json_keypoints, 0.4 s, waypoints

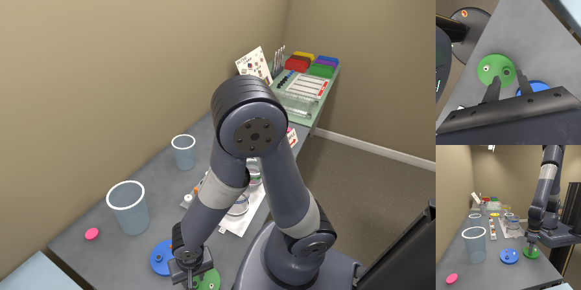R 280 173 915, 0 0 -100, 60 80 0, 37. Base. Camera 90 377 1636, 39 -67 -63, -86 -51 2
{"arm": {"points": [279.7, 173.5, 1034.7, 262.9, 150.4, 914.8, 296.9, 196.0, 914.7]}, "base": [0.0, 0.0, 0.000]}

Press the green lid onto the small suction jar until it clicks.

{"arm": {"points": [279.5, 173.9, 1024.2, 263.0, 151.6, 904.1, 296.5, 197.5, 904.4]}, "base": [0.0, 0.2, 0.000]}
